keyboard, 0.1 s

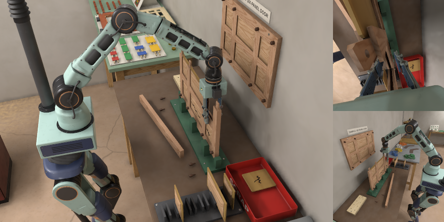R 147 949 1154, 0 100 -3, 96 0 27, 38. Base. Camera 1953, -3 62 79, 100 5 0

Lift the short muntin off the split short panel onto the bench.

> x38
